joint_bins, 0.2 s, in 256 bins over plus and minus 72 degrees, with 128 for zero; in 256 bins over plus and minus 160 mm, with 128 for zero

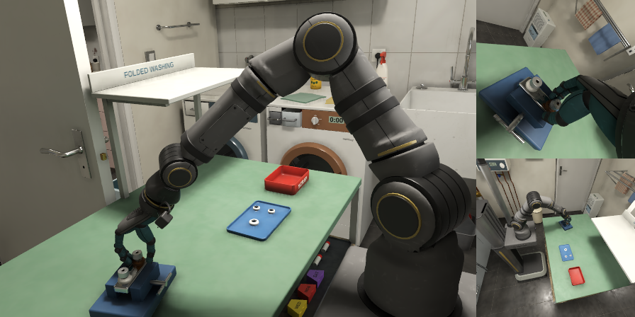R joints 24 31 38 110 -46 14 26, 531 103 73, -3 -2 -100, 94 34 -4, 28, tips 13 19 105, 20 59 105, 6 60 106. Torso joints 581. Base. Camera 35 534 512, 48 -80 -36, -87 -49 -6

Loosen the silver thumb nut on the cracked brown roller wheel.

99 127 107 125 109 149 189 86 128 128 128 128 128 128 128 128 128 128 128 128 128
